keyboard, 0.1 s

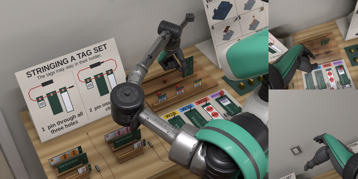R 186 671 1222, -92 34 21, 10 -31 94, 96, tips 15 -12 123, 21 106 124, 4 106 125, -13 107 122, -28 104 102. L 110 988 1138, 48 86 -18, 54 -45 -71, 7, tips 15 -31 125, 16 -62 126, 6 -43 74, -10 -40 66, -21 -39 60. Camera 1995, -5 69 73, 100 7 0

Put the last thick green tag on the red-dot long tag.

L> r1 w16 i4 e1 j1
